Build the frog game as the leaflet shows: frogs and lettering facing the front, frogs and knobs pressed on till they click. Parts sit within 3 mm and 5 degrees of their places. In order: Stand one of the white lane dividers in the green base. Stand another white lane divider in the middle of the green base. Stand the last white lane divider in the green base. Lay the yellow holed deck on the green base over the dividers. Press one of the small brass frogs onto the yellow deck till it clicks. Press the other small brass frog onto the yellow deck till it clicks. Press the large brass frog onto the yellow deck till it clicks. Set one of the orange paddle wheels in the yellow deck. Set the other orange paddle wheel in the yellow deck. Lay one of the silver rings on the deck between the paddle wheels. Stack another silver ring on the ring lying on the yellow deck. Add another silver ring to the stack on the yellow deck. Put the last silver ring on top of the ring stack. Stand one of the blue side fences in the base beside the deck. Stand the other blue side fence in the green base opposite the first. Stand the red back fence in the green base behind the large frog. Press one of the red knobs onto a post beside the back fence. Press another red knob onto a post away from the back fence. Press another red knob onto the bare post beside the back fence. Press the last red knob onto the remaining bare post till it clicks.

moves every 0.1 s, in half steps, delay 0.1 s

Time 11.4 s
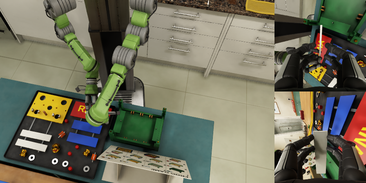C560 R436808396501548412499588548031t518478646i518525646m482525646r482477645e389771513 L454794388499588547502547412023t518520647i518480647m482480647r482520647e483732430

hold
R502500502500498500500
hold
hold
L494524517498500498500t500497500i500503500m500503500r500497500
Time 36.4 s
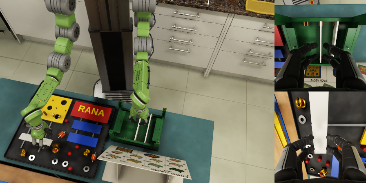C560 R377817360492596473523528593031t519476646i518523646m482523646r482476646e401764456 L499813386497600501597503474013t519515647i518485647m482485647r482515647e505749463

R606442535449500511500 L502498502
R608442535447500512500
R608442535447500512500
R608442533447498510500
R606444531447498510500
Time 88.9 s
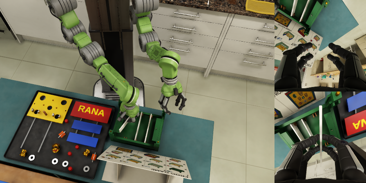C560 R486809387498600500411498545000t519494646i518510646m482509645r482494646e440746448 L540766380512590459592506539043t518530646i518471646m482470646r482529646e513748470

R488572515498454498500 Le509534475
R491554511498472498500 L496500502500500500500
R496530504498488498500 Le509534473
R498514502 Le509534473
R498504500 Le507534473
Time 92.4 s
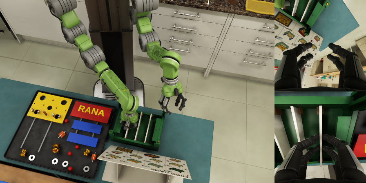C560 R486829387491600500403491522003t519493647i518511647m482511646r482492646e445749445 L540766380512590459592506539043t518530646i518471646m482470646r482529646e513749470

R498488502503500512500t500498499i500501499m500501499r500498499
R498480502501500506500t500493500i500505500m500505500r500494500
R498474502t500486500i500512500m500513500r500487500
R496458504t500483500i500516500m500517501r500483501
R494436503500502500500t500483500i500518500m500519501r500482501
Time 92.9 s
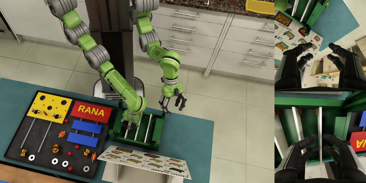C560 R486825387483599501404483522021t519482646i518519647m482519646r482484646e447745444 L540766380512590459592506539043t518530646i518471646m482470646r482529646e513749470

R490406497498508500500t500483500i500518500m500519500r500482500
R479390494496520500500t500483500i500518500m500519500r500481500
R457398488492542501500i500512500m500512500
R432420481488562503500i500506500m500505500
R417458476486576503500
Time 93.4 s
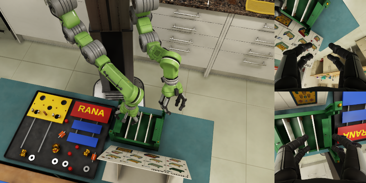C560 R479801385483599500411485544069t519458646i518543647m482544647r482458647e441738446 L540766380512590459592506539043t518530646i518471646m482470646r482529646e513749470

R413494475484580504500
R413516477484582504500
R413522479484582504500
R414524483482580504500
R414524487482580504500
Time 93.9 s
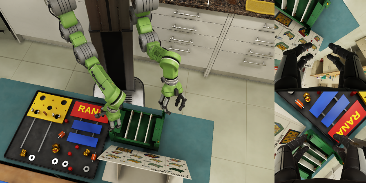C560 R456801378480598499465494594070t519457646i518543647m482544646r482457646e430746447 L540766380512590459592506539043t518530646i518471646m482470646r482529646e513749470

R413522491482580504500e466524505
R413522495482580504500
R413520497480580504500 L498498502
R414520501480580504500
R416518505480580504500
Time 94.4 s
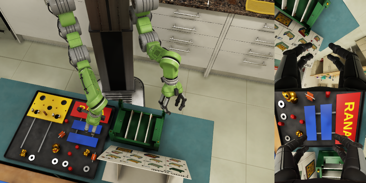C560 R433807376477597499538511592070t519457646i518543647m482544646r482457646e421754450 L540766380512590459592506539043t518530646i518471646m482470646r482529646e513748470

R416518509480580504500
R417518513479580506500
R419516514479580506500
R419514518478578504500
R420512520478578504500
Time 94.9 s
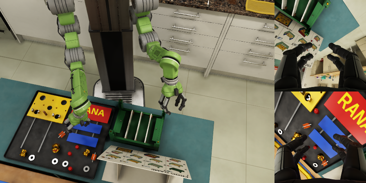C560 R411812379472596499589526538070t519457646i518543647m482544646r482457646e413761455 L540766380512590459592506539043t518530646i518471646m482470646r482529646e513748470

R422514524479580506500
R424512526477580506500
R425512530477578506500
R427510532477578506500
R429510535477578506500
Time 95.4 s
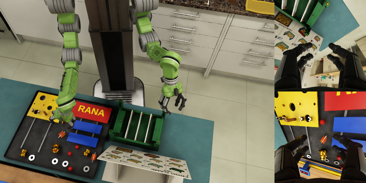C560 R390816386468595501588530463070t519457646i518543647m482544646r482457646e408768462 L540766380512590459592506539043t518530646i518471646m482470646r482529646e513748470

R431508537475578509500
R434506541475578509500
R434506543475578509500
R436506545475578509500
R438506545475576511500
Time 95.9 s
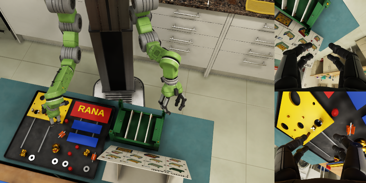C560 R372818396464593505537519409070t519457646i518543647m482544646r482457646e405772470 L540766380512590459592506539043t518530646i518471646m482470646r482529646e513748470

R438510545475576511500
R444518542477570508500
R461532530483550506500
R478542518490528505500
R493532509496512502500
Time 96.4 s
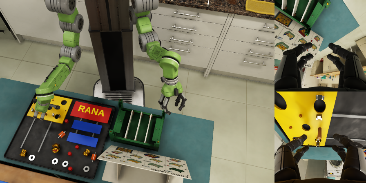C560 R358824406461592509479501402070t519457646i518543647m482544646r482457646e403776475 L540766380512590459592506539043t518530646i518471646m482470646r482529646e513748470

R498514502
R500502500
R500502502
hold
hold
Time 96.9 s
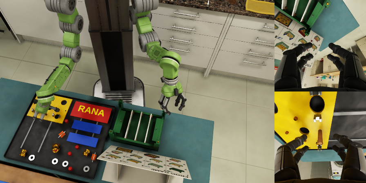C560 R358827407461591509476500403070t519457646i518543647m482544646r482457646e403777475 L540766380512590459592506539043t518530646i518471646m482470646r482529646e513748470

hold
hold
hold
R502498502
R504498502
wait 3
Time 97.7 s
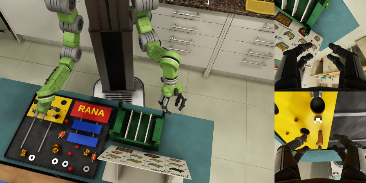C560 R358827406461591509476500403070t519457646i518543647m482544646r482457646e404777475 L540766380512590459592506539043t518530646i518471646m482470646r482529646e513748470

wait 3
R500520502
R500540500
R500536500
R500520502
R500508502
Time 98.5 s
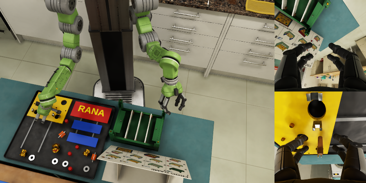C560 R358834406461591509476500403070t519457646i518543647m482544646r482457646e404778475 L540766380512590459592506539043t518530646i518471646m482470646r482529646e513748470

hold
hold
R500502502500500500500
hold
hold
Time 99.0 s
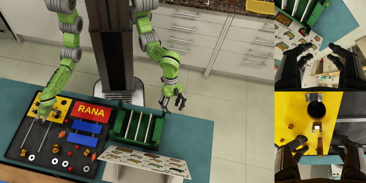C560 R358834406460591510476500403070t519457646i518543647m482544646r482456646e404778475 L540766380512590459592506539043t518530646i518471646m482470646r482529646e513748470

Rt500503500i500497500m500497500r500503500
R500500504t500509500i500492500m500491500r500509500
Rt500512500i500488500m500488500r500512500
R500502502t500512500i500488500m500488500r500512500
Rt500498500i500500499m500488500r500512500
R500500502i500500499m500496500r500512500
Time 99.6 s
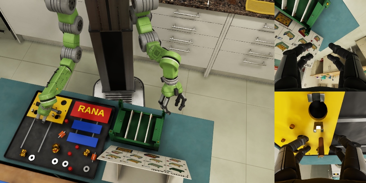C560 R358834406460591510476500403060t519464647i518539647m482533647r482465646e404778475 L540766380512590459592506539043t518530646i518471646m482470646r482529646e513748470

Rm500501500r500511501
R500496502t500509499i500490499m500490498r500507499
R504474498500500498500t500523495i500470493m500471490r500522491
R509450491497500494500t500534489i500454484m500456480r500536481
R524424475497498486500t500537486i500451479m500462479r500535480
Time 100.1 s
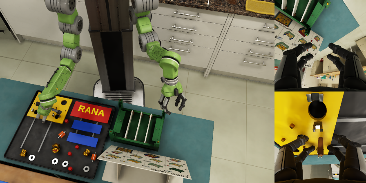C560 R359831406461592509476500403058t519464647i518538646m482515642r482486642e403777474 L540766380512590459592506539043t518530646i518471646m482470646r482529646e513748470

R538406464496498480500t500539485i500448477m500477487r500523487
R548396455496498476500i500447477m500480490r500521490
R549394453496498476500
R547394451495498474500t499538486m500479488r500521488
R547396451495498474500
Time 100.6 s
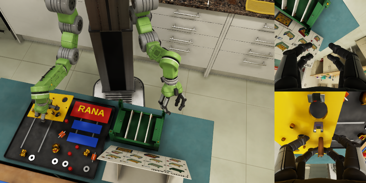C560 R370806395479598504478499402057t519465646i518538646m482505640r482495640e401767462 L540766380512590459592506539043t518530646i518471646m482470646r482529646e513748470

R546398455496498476500
R544404459496498476500
R535424468496498480500
R524446479499500486500
R513470491499500492500
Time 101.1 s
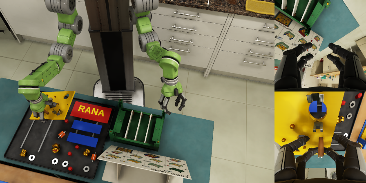C560 R381783384498600500480500402057t518465646i518538646m482505639r482495640e399748453 L540766380512590459592506539043t518530646i518471646m482470646r482529646e513748470

R504488498
hold
hold
B500500501
B499498508
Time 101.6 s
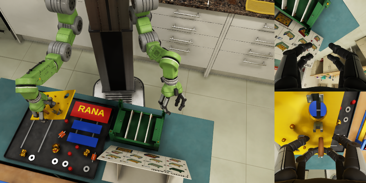C560 R382781383500600500480500402057t518465646i518538646m482505639r482495640e399746453 L540766380512590459592506539043t518530646i518471646m482470646r482529646e513748470

B497494520
B494490535
B493486548
B491483559
B490480567
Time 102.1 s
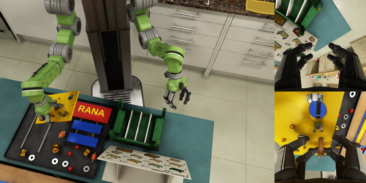C560 R393781377500600500492500400057t518465646i518538646m482505639r482495640e402746448 L550766393517590460587506550043t518530646i518471646m482470646r482529646e512748481

B490479572
B490478574
B490479573
B490480568
B491483561
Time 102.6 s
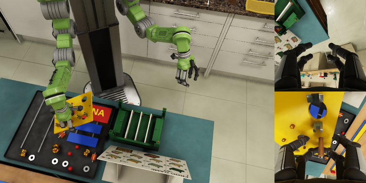C560 R419781369500600500518500402057t518465646i518538646m482505639r482495640e408746440 L565766427527590466570506571043t518530646i518471646m482470646r482529646e506748501

B493486551
B494489539
B496493524
B498497510
Ri499448477
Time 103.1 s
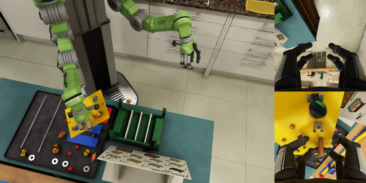C560 R434781368500600500533500406057t518465646i518538646m482505639r482495640e412746437 L570766447531590470559506581043t518530646i518471646m482470646r482529646e502748510

hold
Ri499448477
Ri499447477
Ri499447477
Ri499447477
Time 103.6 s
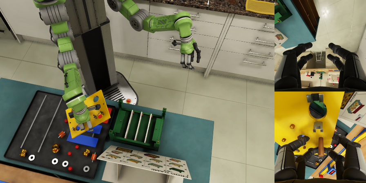C560 R434781368500600500533500406057t518465646i518538646m482505639r482495640e412746437 L571766446531590471559506580043t518530646i518471646m482470646r482529646e502748510

Ri499448477
Ri498448477
Ri498447477
Ri498447477
R498508502i498447477e500510498 L498508502e502510498
